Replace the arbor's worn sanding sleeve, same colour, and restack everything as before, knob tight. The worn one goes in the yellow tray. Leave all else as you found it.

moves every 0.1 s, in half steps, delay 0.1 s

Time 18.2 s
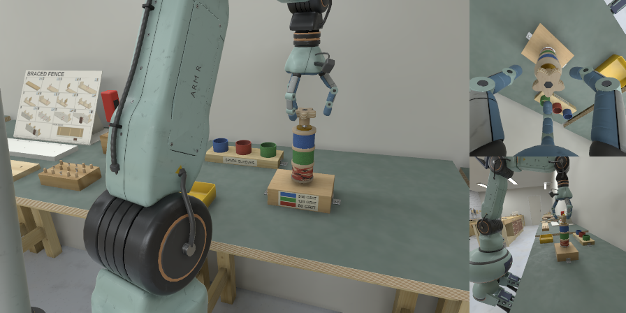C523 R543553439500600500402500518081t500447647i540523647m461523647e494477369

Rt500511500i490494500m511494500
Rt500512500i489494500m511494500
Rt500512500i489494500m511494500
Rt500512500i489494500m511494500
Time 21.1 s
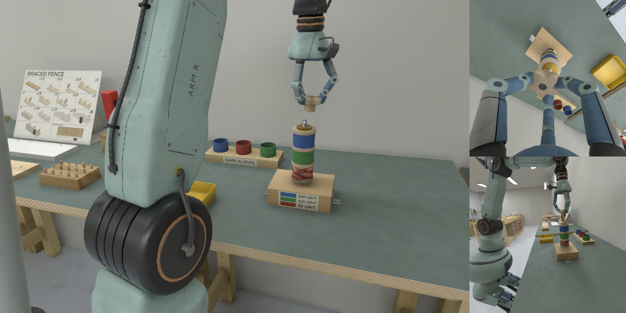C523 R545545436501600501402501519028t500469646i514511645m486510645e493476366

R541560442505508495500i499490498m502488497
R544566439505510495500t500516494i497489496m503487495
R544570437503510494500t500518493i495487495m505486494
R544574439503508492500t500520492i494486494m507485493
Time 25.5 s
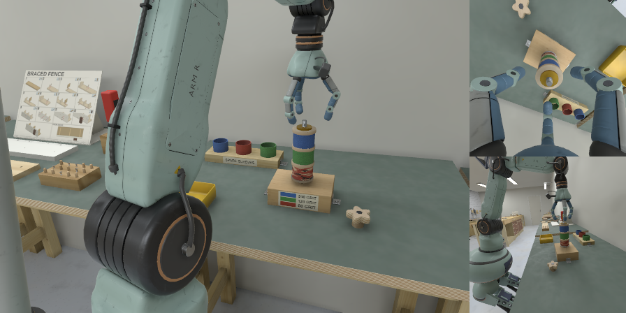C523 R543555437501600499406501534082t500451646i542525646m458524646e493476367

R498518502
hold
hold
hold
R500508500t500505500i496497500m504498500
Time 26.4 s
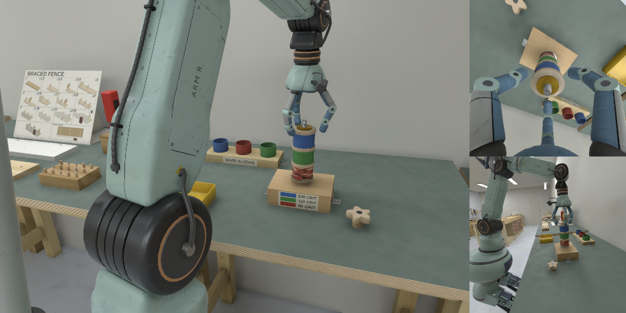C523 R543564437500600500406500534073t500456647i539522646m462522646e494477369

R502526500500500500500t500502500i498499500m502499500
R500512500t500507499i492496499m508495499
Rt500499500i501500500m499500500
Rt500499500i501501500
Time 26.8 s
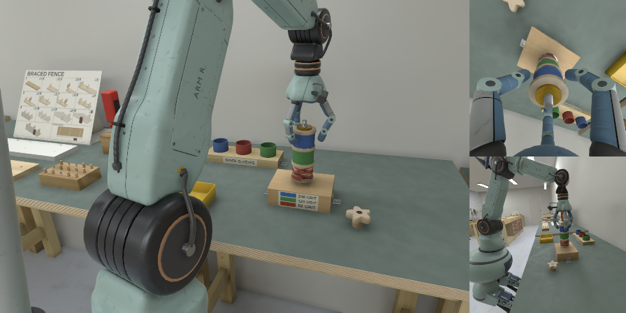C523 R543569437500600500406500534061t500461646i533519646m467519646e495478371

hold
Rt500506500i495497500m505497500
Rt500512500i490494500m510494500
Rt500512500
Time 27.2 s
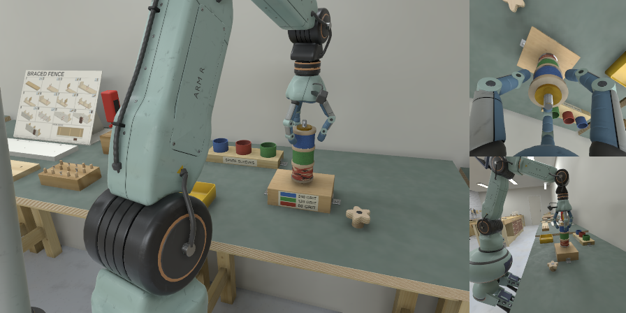C523 R543569437500600500406500534060t500462646i533519646m467519646e495478371

Rt500512500i490494500m510494500
Rt500501499i498499499m502499499
Rt500504498i493496498m506496498
Rt500507497i490494496m510494496
R500500500
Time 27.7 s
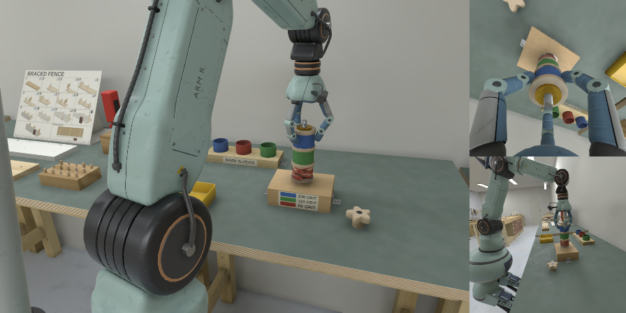C523 R543569437500600500406500534049t500468647i529517647m472516647e495478371

R500494500
R500484500m509495497
R500468500
R500452500
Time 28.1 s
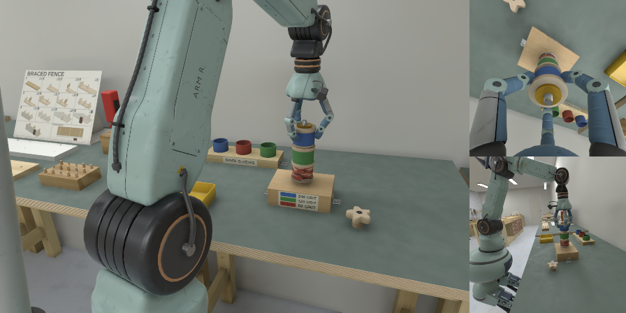C523 R543566437500600500406500534049t500468647i528516647m472516647e495478370

R500434500
R500422498
R501426496
R501438494
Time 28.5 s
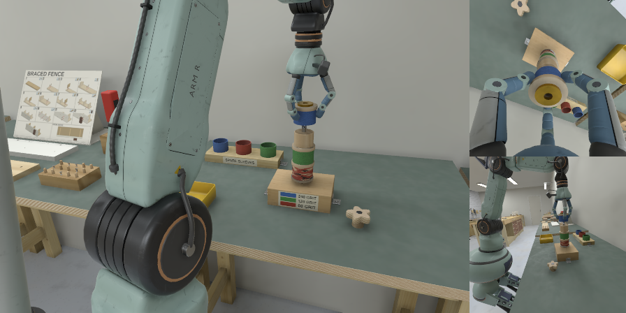C523 R543552437500600500406500534049t500468647i528516647m472516646e493476368

R502456486
R504476476
R504502468
R505524462
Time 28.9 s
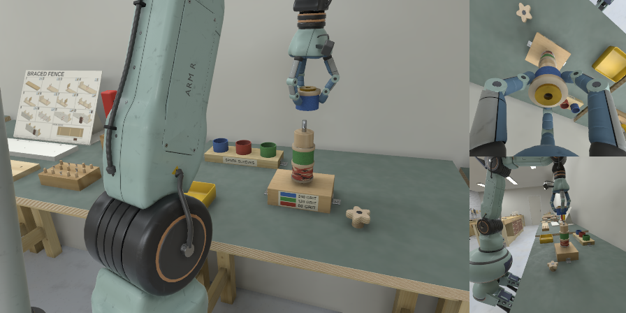C523 R544544433500600500406500534049t500468647i528516647m472516646e492475365

R507546452
R508562446
R507570440
R508578434
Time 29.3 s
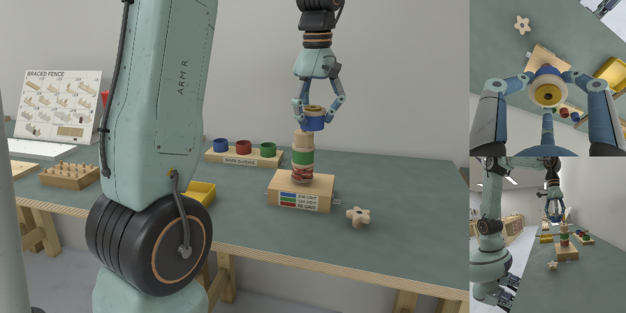C523 R545555423500600500406500534049t500468647i528516647m472516646e489473360

R510580433
R510582435
R507584438
R506586442
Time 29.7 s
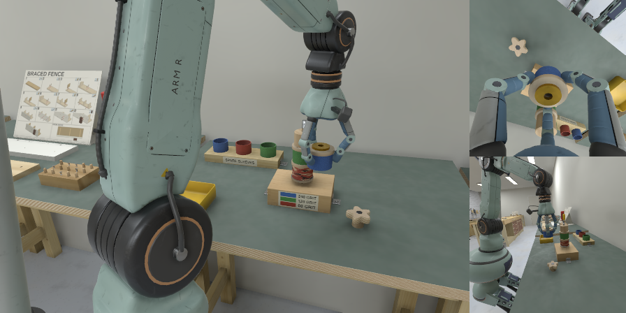C523 R547573408500600500406500534049t500468647i528516647m472516646e489472357

R506590454
R506594467
R503588482
R499576492
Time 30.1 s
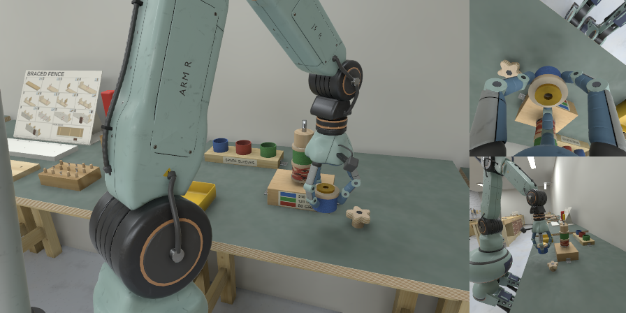C523 R548593399499600500406500534049t500468647i528516647m472516646e494474360

R499560496
R500546498
R500530500i491493497
R500518502
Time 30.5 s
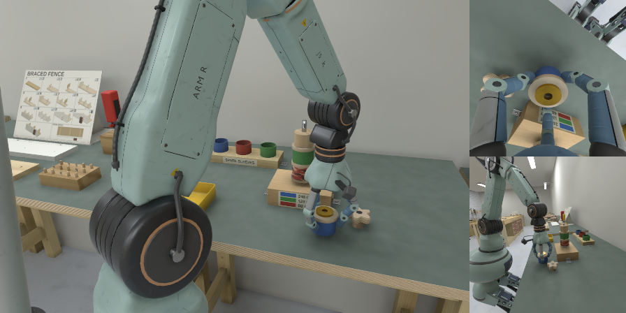C523 R548606398500600500406500534049t500468647i528516647m472516646e500477365

hold
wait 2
R500502500t500504499i495497499m505498499
Rt500501500i499500500m500499500
Rt500498500i502501500m498501500
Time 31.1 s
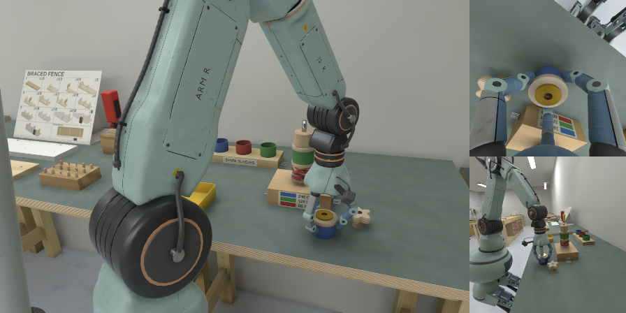C523 R548607399500600500406500534050t500467647i529516647m472516647e502478367

Rt500496500i504502500m496502500
R500502500t500489500i509505500m491505500
Rm492505500
Rt500494500i505503500
R500498500
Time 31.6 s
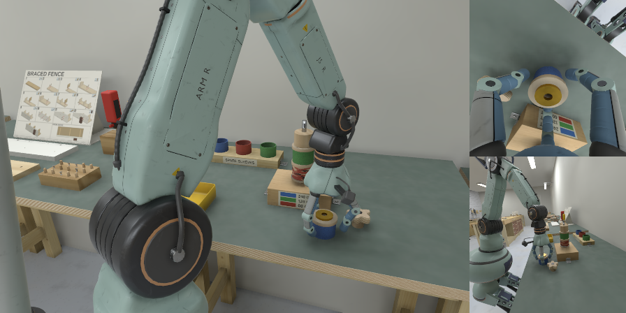C523 R548607399500600500406500534068t500457647i537521647m464521647e502479367

R500486500
R500470500
R499446504
R499424508
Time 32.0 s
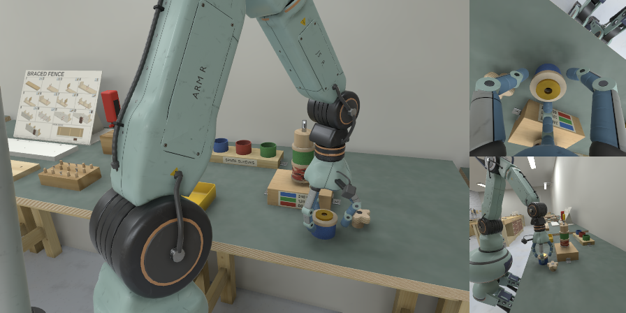C523 R548603399500600500406500534070t500457647i537521647m463522647e500477365

R497408516
R498402522
R496404532
R495404540
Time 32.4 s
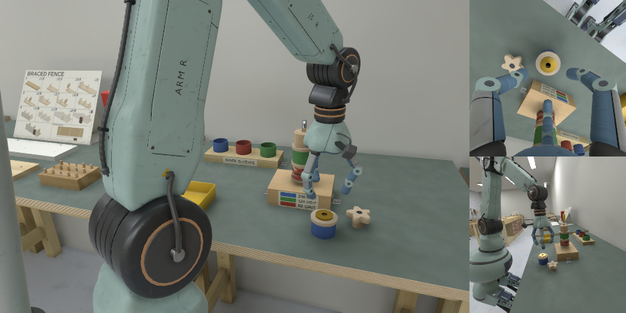C523 R547583403500600500406500534070t500457647i537521647m463522647e491473358

R494410546
R492414554
R491420561
R490426567
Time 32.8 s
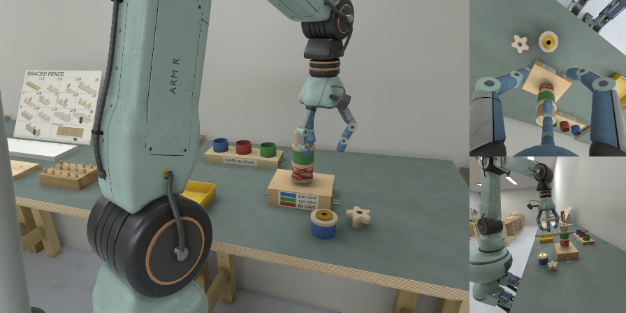C523 R546563413500600500406500534070t500457647i537521647m463522647e487471356

R491432574
R490444576
R489470571
R491502559
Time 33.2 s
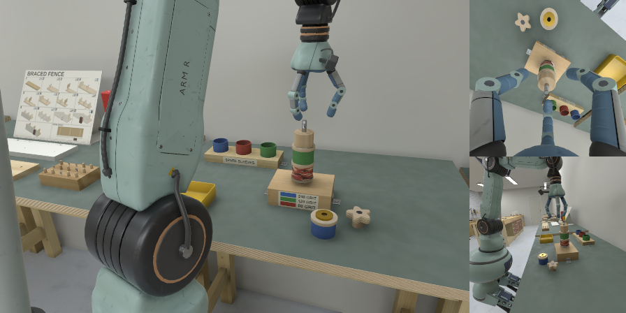C523 R544549429500600499406500534070t500457647i537521647m463522647e490473361

R495536542502500500500
R497558526
R500554512
R499538504
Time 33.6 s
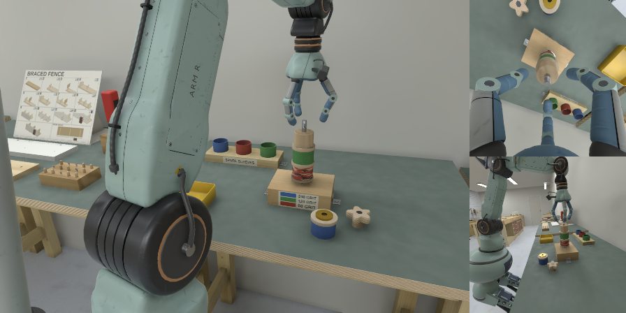C523 R543558437500600500406500534070t500457647i537521647m463522647e493476368

R500518500
hold
R500500500
hold
R500502500t500506500i494497500m505497500
R500514500t500512500i489494500m510494500
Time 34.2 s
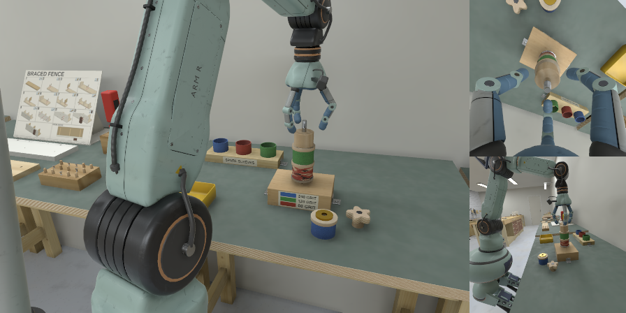C523 R543561438500600500406500534070t500457647i537521647m463522647e494477369

R502526500t500513500i489494500m510494500
R502530500t500513500i489494500m511494500
R500530498t500513500i489494500m511494500
R500518500t500500499i499500500m510494500
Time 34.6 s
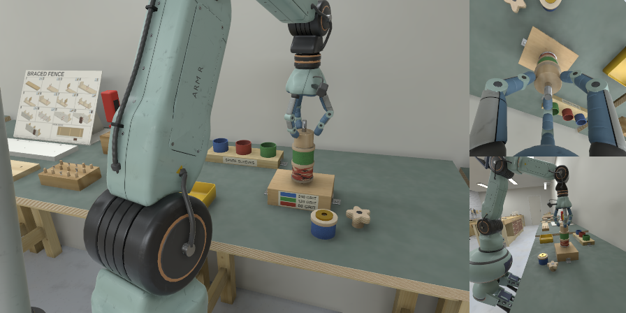C523 R543566437500600500406500534046t500470647i527515647m472516647e495478370

Rt500505497i493496496m506496497
Rt500510495i487492493m512492494
Rt500514495i484491493m512492493
Rt500515495i484491493m514491493
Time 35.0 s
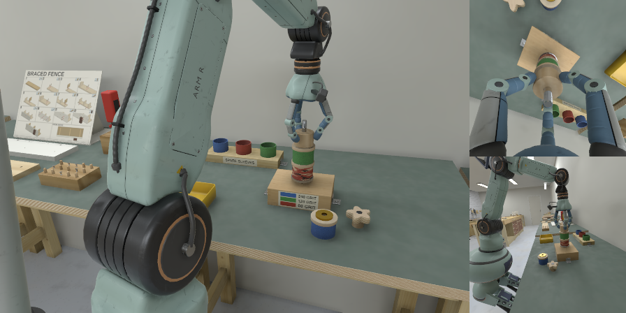C523 R543568437500600500406500534043t500470647i526514647m475515647e495478370

Ri483490493m515490493
hold
R500500500
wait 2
R500486500
R500466500
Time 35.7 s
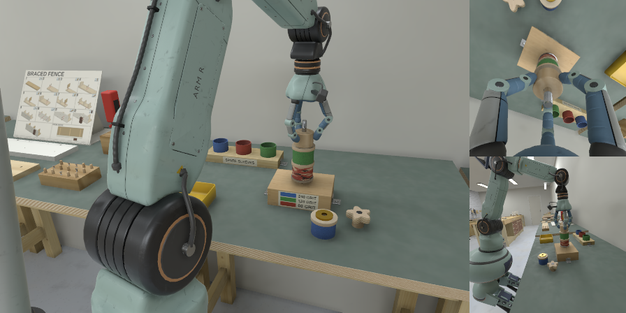C523 R543568437500600500406500534042t500471647i525514646m475515646e495478370

R500436500
R500414500
R504408499
R511418498
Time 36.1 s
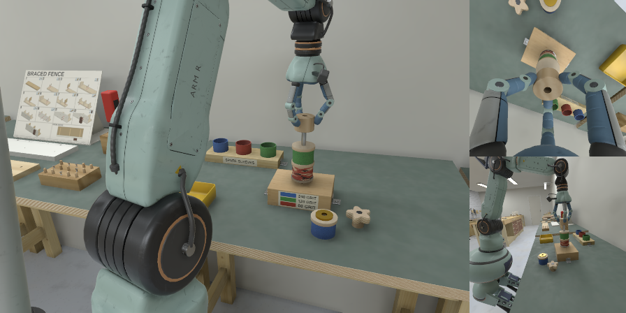C523 R543555437500600500406500534042t500471647i525514646m475515646e493476368

R523456494
R538496491
R549542486
R556574484
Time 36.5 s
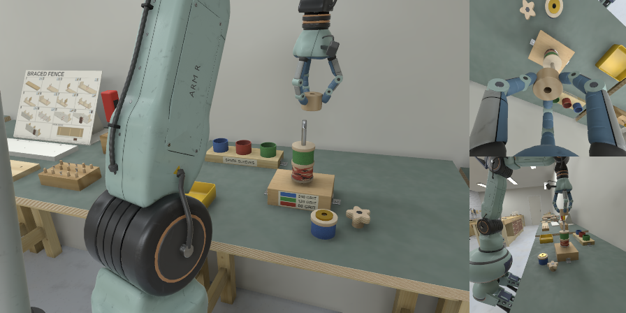C523 R548545436500600500406500534042t500471647i525514646m475515646e495477368

R558586484
R560592484i485489493m515489493
R560590484
R558590482
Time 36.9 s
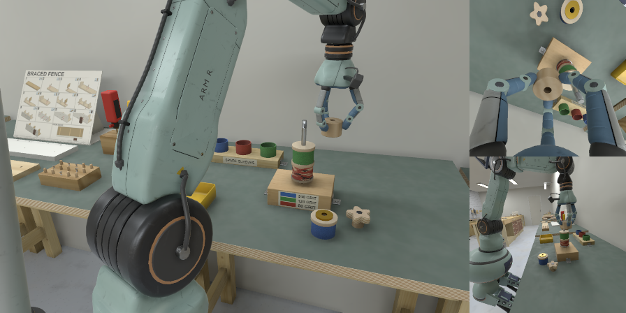C523 R560563433499600500406500534042t500471647i525514646m475515646e502481372

R558590484
R556592484
R550596485
R539598489
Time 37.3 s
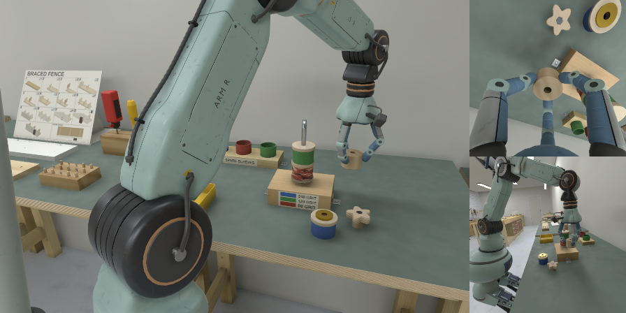C523 R573583429499600500406499534042t500471647i525514646m475515646e512488376

R526590492
R513576496
R504552499
R502530500
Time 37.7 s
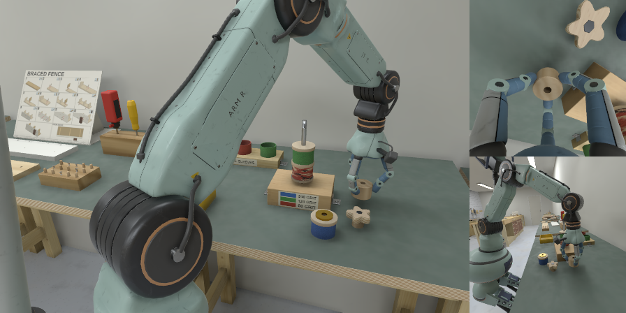C523 R579602427499600500406500534042t500471647i525514646m475515646e520496381

R500512500
hold
hold
R500502502t500507498i492495497m507494497
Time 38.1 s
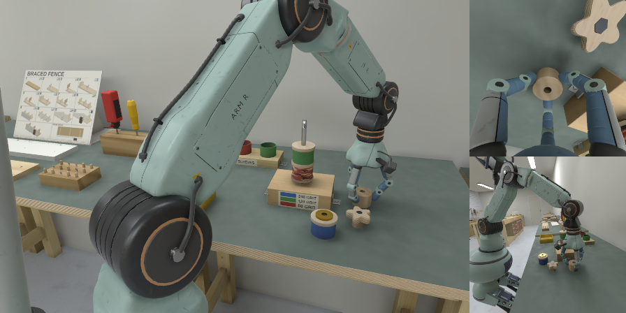C523 R579606427500600500406500534042t500471647i525514646m475515646e521498382

Rt500501500i499500500m501500500
R500502500t500498500i502501500m498501500
Rt500496500i504502500m497502500
Rt500489500i509505500m491505500
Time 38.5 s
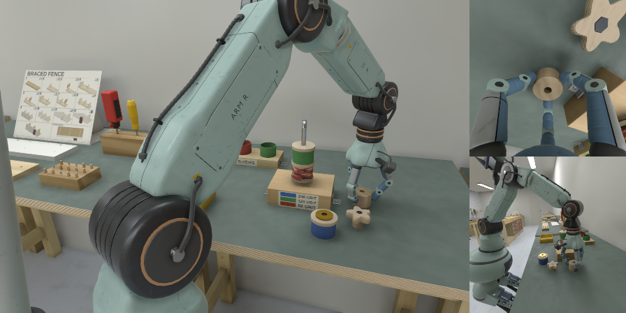C523 R579606427500600500406500534045t500470647i526515647m473516647e521498382

R500498500t500480500i517510500m483510500
R498488500t500484500i514508500m486507500
R496472501t500491500i509505500
R487448504m497501500
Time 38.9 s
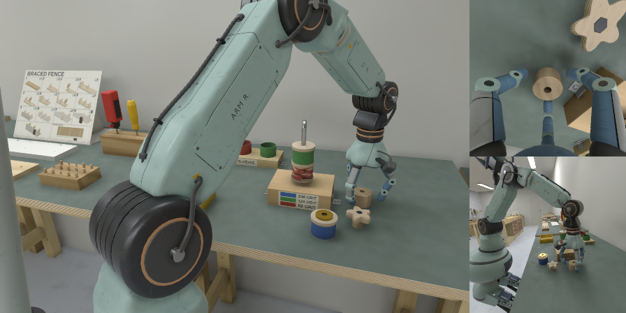C523 R579606427500600500406500534077t500453647i539523647m460523647e521497382

R474428508
R453422512
R438426517
R431428520
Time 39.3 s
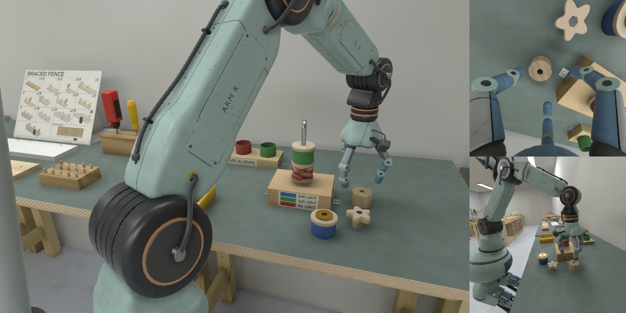C523 R573592429500600500406500534082t500451647i542524647m457524647e514490378

R429430520
R427430519
R429430522
R433436521
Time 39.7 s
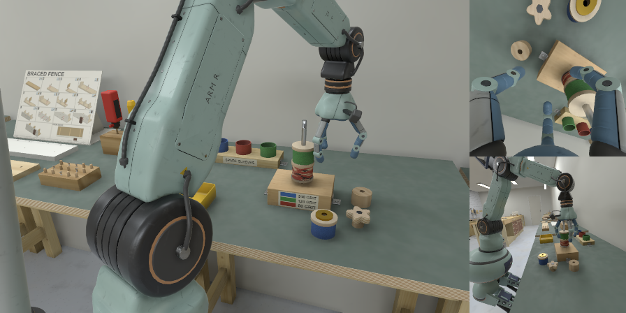C523 R558576433501600500406500534082t500451647i542524647m457524647e503482374

R440448518
R451476514
R466506510
R483524505
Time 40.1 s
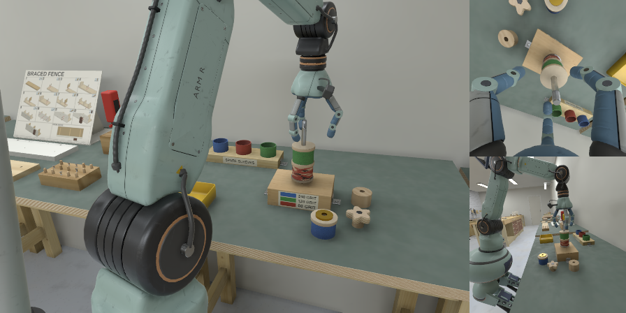C523 R545566437501600500406500534082t500451647i542524647m457524647e495478370

R493528503
R498518502
hold
hold
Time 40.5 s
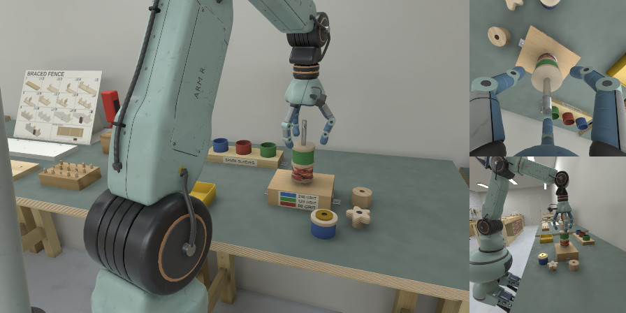C523 R543571438500600500406500534082t500451647i542524647m457524647e495479371

R502516498t500505500i496498500m504498500
R504534499
R502542498t500505500i496498500m504498500
R500540500t500504500i496498500m504498500
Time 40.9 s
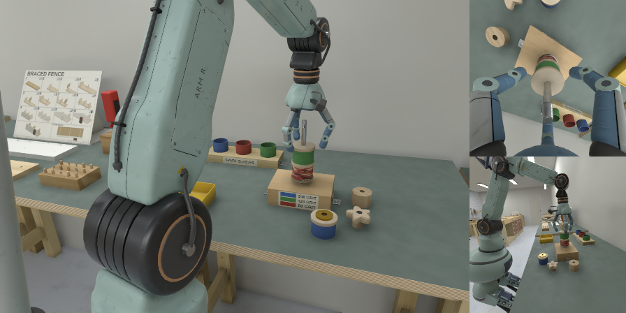C523 R543574438500600500406500534077t500454647i540523647m460523647e496479372

R500524500t500504499i495497499m505497499
R500508500t500502500i498499500m503499500
Rt500506499i493496499m507496499
Rt500500501i500501500m500500501
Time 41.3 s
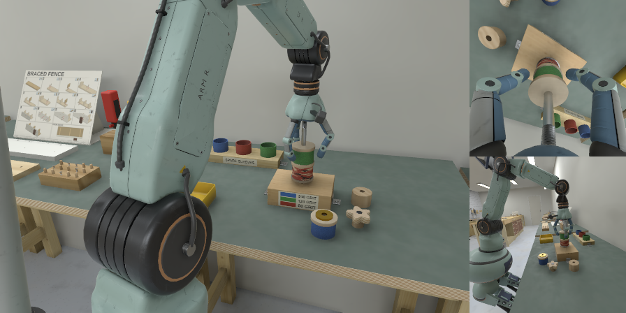C523 R543580438500600500406500534067t500458647i536520646m464521646e497480374

Rt500505500i496498500m504497500
Rt500512500i490494500m510494500
hold
Rt500513500i490494500m511494500
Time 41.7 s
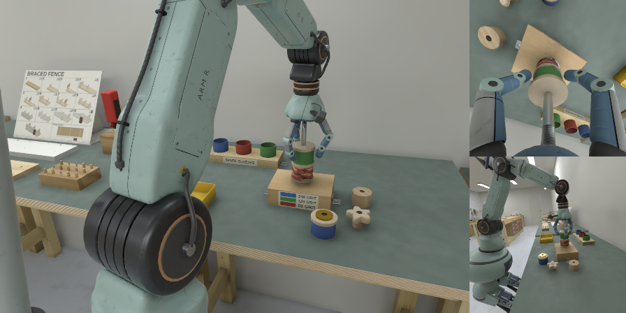C523 R543580438500600500406500534056t500464647i531518646m469518647e497480374

Rt500502499i498499499m502499499
Rt500505497i494496497m506496497
Rt500508496i490493495m510494495
hold
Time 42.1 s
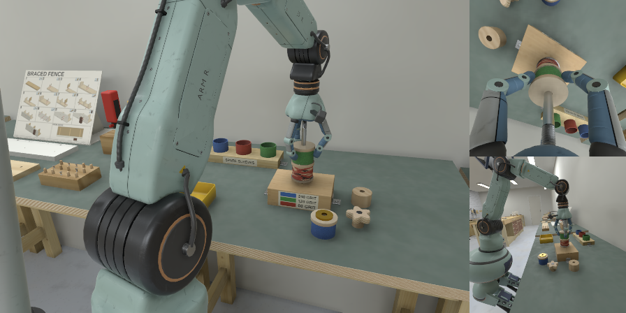C523 R543580437500600500406500534050t500468647i529517647m472517647e497480373

Ri490494497
hold
hold
R500492500
R500482500
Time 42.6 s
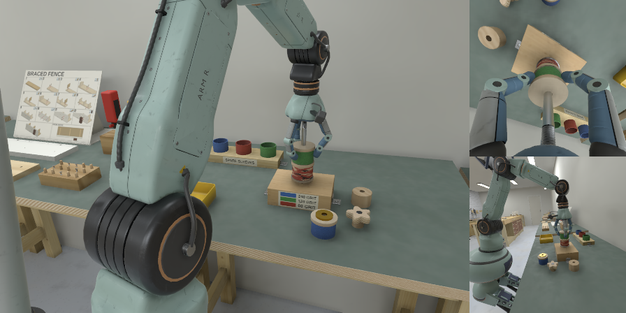C523 R543580438500600500406500534048t500468647i528517646m473516646e497480374

R500466500
R500452500
R500434500
R500418500
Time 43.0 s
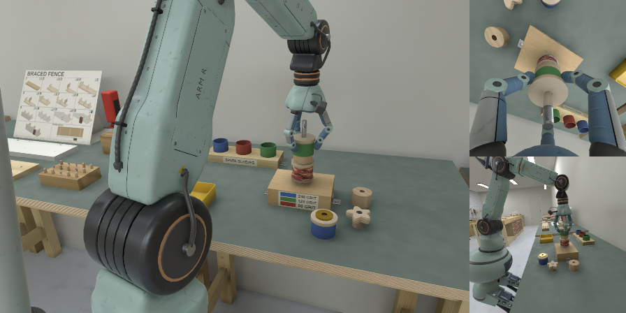C523 R543573438500600500406500534048t500468647i528517646m473516646e496479371

R500408500
R500406500
R502416500
R506432501
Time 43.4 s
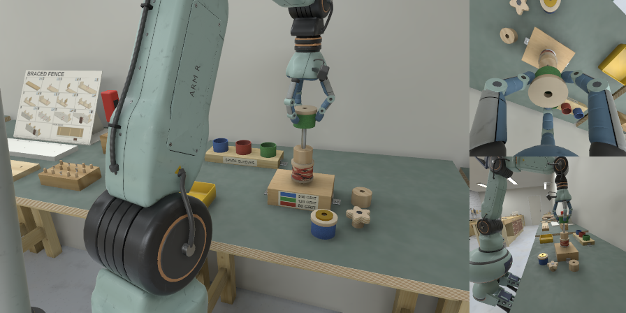C523 R543553438500600500406500534048t500468647i528517646m473516646e493476368

R512454502
R520476504
R527506507
R533530508
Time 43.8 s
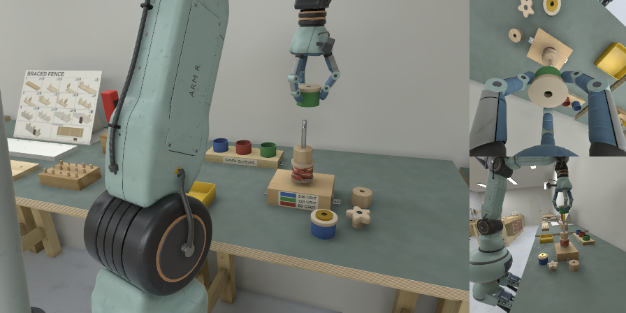C523 R545542438500600500406500534048t500468647i528517646m473516646e494477368

R539550509
R543566510
R549580513
R554588514m508494498
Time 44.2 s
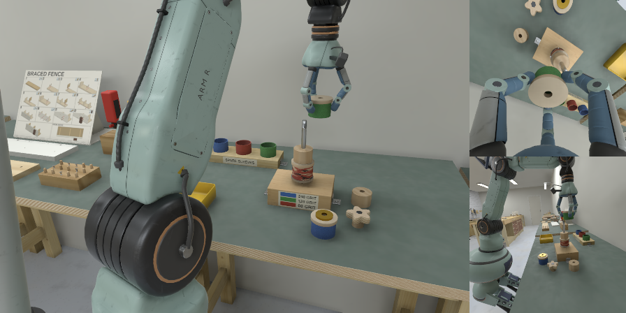C523 R554552440500600500406500534048t500468647i528517646m473516646e500481373

R557590512
R557590512
R555590512
R554590514i491493497m510494497
